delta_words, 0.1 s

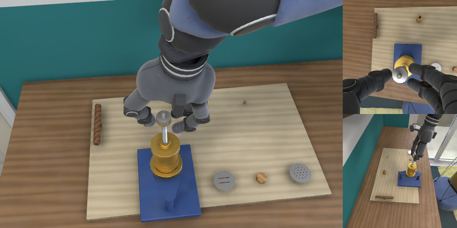R -19 478 339, -16 97 18, 98 15 10, 28, tips 0 -26 177, 15 25 178, -15 25 178. Camera 1551, -1 81 59, 100 1 0

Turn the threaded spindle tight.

R left 1 up 1 ccw 23 tipright 6 open 1t500499500i500500500m500500500
